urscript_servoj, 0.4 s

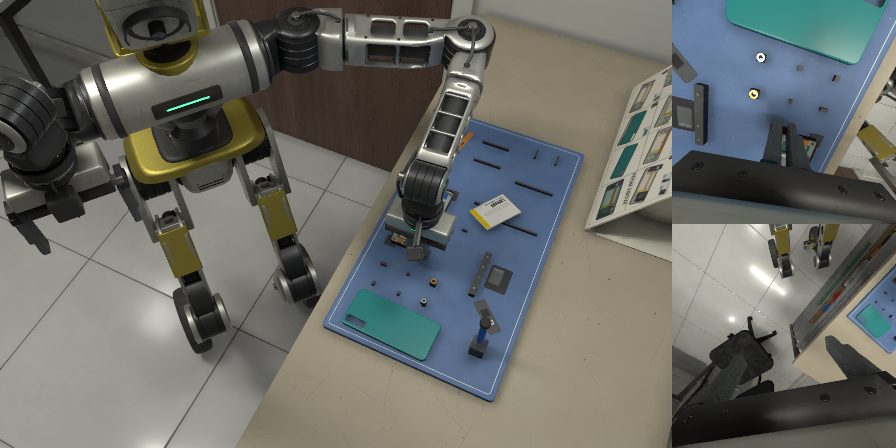R joints 155 36 -120 94 -40 101 -131, 359 -183 381, 0 0 -100, 0 100 0, 110. L joints 87 66 -95 112 -94 83 -2, 400 294 45, 0 0 -100, -75 -66 0, 7. Torso joints 342. Base. Camera 910 -45 1059, -52 19 -83, 40 92 -4
servoj([2.7068, 0.6332, -2.1007, 1.6434, -0.7062, 1.7687, -2.2919]) # right
rq_move(0) # right
servoj([1.5206, 1.1571, -1.6538, 1.9596, -1.6389, 1.4571, -0.0400]) # left
rq_move(239) # left
set_torso([0.342])
set_base([0.000, 0.000, 0.0000])

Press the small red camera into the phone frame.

servoj([2.7065, 0.6330, -2.1009, 1.6432, -0.7070, 1.7686, -2.2924]) # right
servoj([1.5028, 1.3083, -1.6553, 2.0355, -1.6544, 1.4459, -0.1346]) # left
rq_move(244) # left
